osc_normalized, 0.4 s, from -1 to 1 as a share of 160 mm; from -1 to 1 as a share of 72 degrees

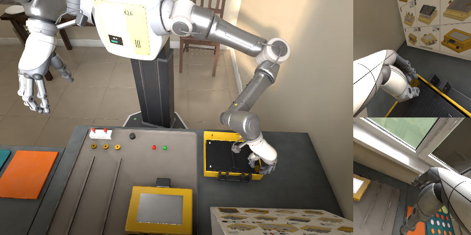R 560 38 443, 0 0 -100, 100 0 0, 104, tips 9 -10 133, 25 112 135, 7 113 135, -11 113 131. L 399 656 66, -1 0 -100, -20 -98 0, 18, tips 15 -31 134, 26 -66 135, 7 -65 135, -10 -45 64. Base. Camera 857 467 836, -61 -20 -77, -30 95 0

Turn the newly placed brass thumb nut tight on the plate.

[0.000, 0.000, 0.000, 0.000, 0.000, 0.000, -1.00, 0.000, 0.000, 0.000, 0.000, 0.000, 0.000, 0.000, 0.000, 0.000, 0.000, 0.000, 0.000, 0.006, -0.003, -0.005, 0.003, -0.001, -0.672, 0.95, 0.000, 0.000, 0.000, 0.000, 0.000, 0.000, 0.000, 0.000, 0.000, 0.000, 0.000, 0.000, 0.000, 0.000, 0.000]
